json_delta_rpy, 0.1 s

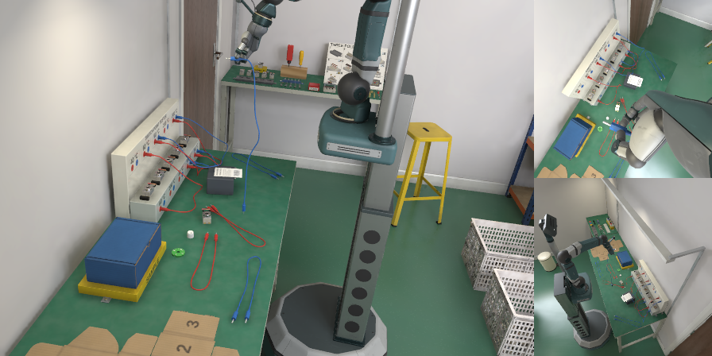R 435 222 1412, 30 72 -63, 10 -68 -73, 1, tips 17 33 107, 19 54 110, 7 45 62. Base. Camera 48 1718 1824, 15 -87 -47, -97 -21 8

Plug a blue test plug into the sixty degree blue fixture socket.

{"arm": {"grip": 0.00}}
